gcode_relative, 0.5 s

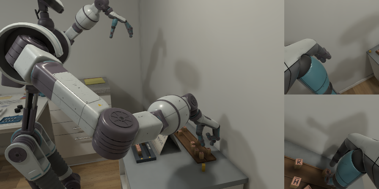R 784 -265 71, 3 -1 -100, 99 -16 3, 11, tips 22 36 154, 23 80 155, 8 55 93. L 480 462 584, 0 0 -100, -100 0 0, 119, tips 21 14 152, 30 -130 154, 6 -130 154. Base. Camera 278 -1092 619, 20 93 -30, 97 -22 -3

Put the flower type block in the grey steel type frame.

T1 G91 G1 X4.5 Y-1.1 Z-21.9 A0.0 B0.0 C0.5 S5.8
T1 M100 (thumb) -0.1 5.0 0.0
T1 M100 (index) 1.3 -4.3 0.0
